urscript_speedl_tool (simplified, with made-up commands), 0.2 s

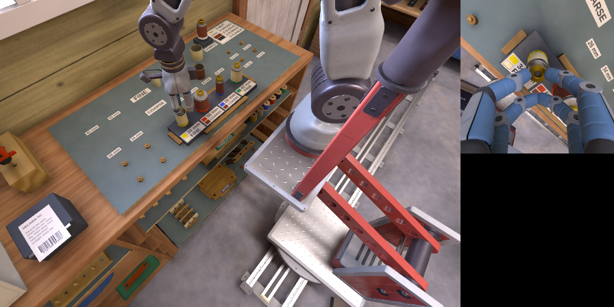R -138 508 456, 1 100 0, -18 0 98, 16, tips 18 -15 146, 18 17 146, -18 5 143, -18 -4 142. Base. Camera 1444, 1 87 49, 100 -1 0

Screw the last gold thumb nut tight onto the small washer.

speedl(in_tool([0.002, -0.014, 0.000, 0.00, 0.00, 0.65]), a=5)
rq_move(253)
set_thumb([0.000, 0.000, 0.000])
set_index([0.000, 0.000, 0.000])
set_middle([0.000, 0.000, 0.000])
set_ring([0.000, 0.000, 0.000])
set_base([0.000, 0.000, 0.00])
